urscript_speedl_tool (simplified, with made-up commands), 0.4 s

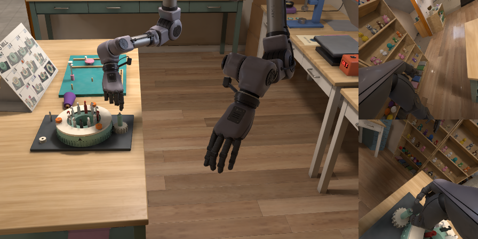R -223 815 1337, 0 100 -4, 26 -4 -96, 15, tips 15 25 124, 22 67 125, 5 44 74, -11 40 65, -27 37 59. L 132 620 793, 0 100 0, 62 0 78, 96, tips 15 12 123, 26 -105 124, 5 -106 125, -16 -106 122, -40 -102 103. Base. Camera 947, 2 55 84, 100 -3 0

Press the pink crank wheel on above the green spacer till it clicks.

right: speedl(in_tool([-0.026, -0.237, -0.027, 0.04, -0.03, 1.07]), a=5)
right: rq_move(163)
right: set_thumb([0.000, -0.034, 0.000])
right: set_index([0.004, 0.036, 0.000])
right: set_middle([0.000, 0.000, 0.002])
right: set_ring([0.000, 0.000, 0.000])
right: set_little([0.000, 0.000, 0.000])
left: speedl(in_tool([0.000, 0.000, 0.000, 0.00, 0.00, 0.00]), a=5)
left: rq_move(0)
left: set_thumb([0.000, 0.000, 0.000])
left: set_index([0.000, 0.000, 0.000])
left: set_middle([0.000, 0.000, 0.000])
left: set_ring([0.000, 0.000, 0.000])
left: set_little([0.000, 0.000, 0.000])
set_base([0.000, 0.000, 0.000])
